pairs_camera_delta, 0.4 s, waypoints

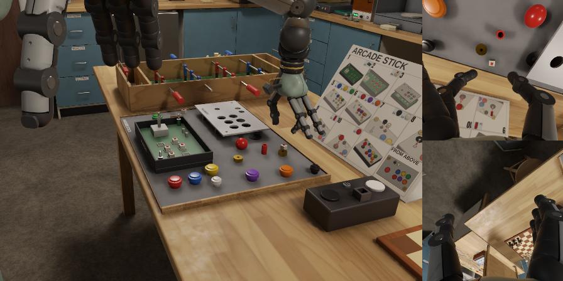R -95 -56 317, -2 90 44, 23 -42 88, 126, tips 0 -75 145, 23 74 147, 0 74 147, -23 74 147. L 200 -46 1061, -3 90 44, -59 -37 72, 50, tips 0 34 145, 23 -103 129, 0 -33 146, -23 -103 129. Base. Camera 507, 2 -90 -44

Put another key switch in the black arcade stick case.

R: position x=+0 y=+0 z=+0 | L: position x=+0 y=+0 z=+0 grip=+36 thumb thumb_x=+0 thumb_y=+20 thumb_z=+0 index index_x=+0 index_y=+0 index_z=+0 middle middle_x=+0 middle_y=-19 middle_z=+0 ring ring_x=+0 ring_y=+0 ring_z=+0 | base forward=+0 left=+0 turn_left=+0.0
